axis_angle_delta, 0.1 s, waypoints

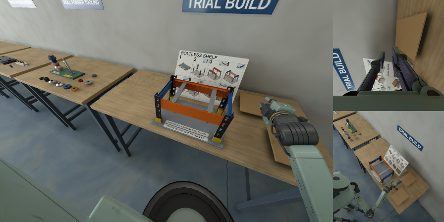R 795 -255 154, 97 -1 -25, -25 1 -97, 20. Base. Head 23 45. Camera 231 32 501, 66 28 -70, 39 -92 0

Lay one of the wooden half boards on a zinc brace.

position: -0.3 -2.1 -6.7; rotation: -0.20 0.98 -0.02 1.0
base: 0.0 0.0 0.0
head: -0.1 0.0
